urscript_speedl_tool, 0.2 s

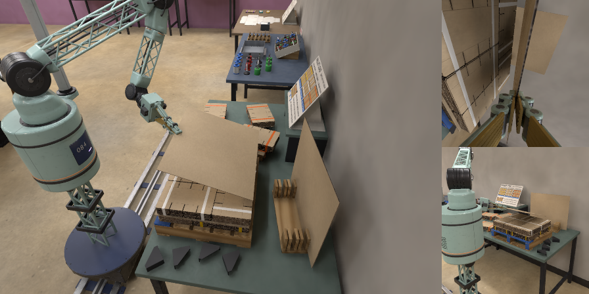R -223 712 1002, 67 24 -70, 29 -95 -5, 2. Base. Camera 1055, -2 63 78, 100 3 0

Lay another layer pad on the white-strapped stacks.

speedl(in_tool([-0.036, -0.153, 0.000, -0.25, 0.02, 0.20]), a=5)
rq_move(255)
set_base([0.000, 0.000, 0.00])
